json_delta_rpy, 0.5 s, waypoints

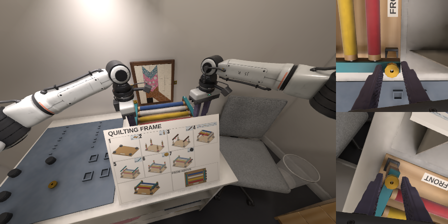R 568 -156 162, 0 0 -100, -43 90 0, 37. L 502 156 162, 0 0 -100, -94 -35 0, 37. Base. Head 0 40. Camera 155 0 551, 76 0 -64, 0 -100 0

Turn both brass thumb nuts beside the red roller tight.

{"right": {"position": {"x": 0.1, "y": -0.2, "z": 0.2}, "rotation": {"roll": 0.0, "pitch": 0.0, "yaw": -5.8}, "grip": 0.00}, "left": {"position": {"x": -0.3, "y": -0.1, "z": 0.0}, "rotation": {"roll": 0.0, "pitch": -0.2, "yaw": -5.8}, "grip": 0.00}, "head": {"pan": 0.1, "tilt": 0.0}}
